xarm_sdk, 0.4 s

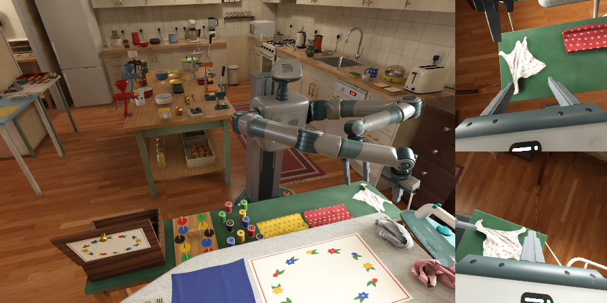R 665 271 849, -5 34 -94, 99 16 0, 0. L 507 199 849, 42 -3 -91, -6 -100 1, 92. Base. Camera 1226 -654 1633, -81 23 -54, 29 96 -3
right.set_servo_cartesian([665.0, 271.3, 849.3, 179.8, -20.2, 99.3])
right.set_gripper_position(0)
left.set_servo_cartesian([507.2, 198.7, 848.9, 179.5, -25.2, -3.1])
left.set_gripper_position(612)
base.move(0.0, 0.0, 0.0)

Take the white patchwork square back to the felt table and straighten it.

right.set_servo_cartesian([659.5, 250.2, 853.0, 179.9, -20.7, 97.8])
right.set_gripper_position(2)
left.set_servo_cartesian([513.5, 213.9, 853.5, 179.4, -25.0, -15.1])
left.set_gripper_position(542)
